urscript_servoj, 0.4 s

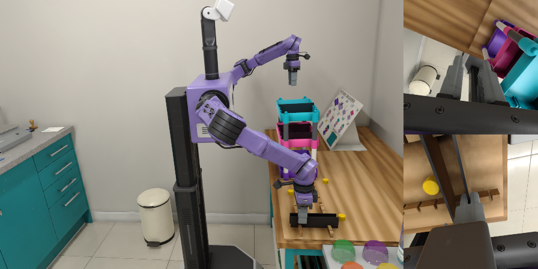R joints 126 76 20 115 -80 -64 53, 387 -388 871, -1 0 -100, 0 -100 0, 2. L joints 115 74 90 106 -18 -144 -74, 440 361 1217, 0 -1 -100, 24 -97 1, 25. Torso joints 836. Base. Camera 232 -1342 1550, -17 93 -33, 98 15 -9
servoj([2.2027, 1.3239, 0.3406, 2.0022, -1.3904, -1.1205, 0.9313]) # right
rq_move(250) # right
servoj([2.0064, 1.2829, 1.5779, 1.8468, -0.3178, -2.5214, -1.2876]) # left
rq_move(188) # left
set_torso([0.836])
set_base([0.000, 0.000, 0.0000])

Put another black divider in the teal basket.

servoj([2.4295, 1.3095, 0.3579, 2.1799, -1.2237, -1.3666, 1.1430]) # right
rq_move(255) # right
servoj([2.0059, 1.2812, 1.5777, 1.8416, -0.3176, -2.5225, -1.2901]) # left
set_base([0.000, 0.000, 0.0001])
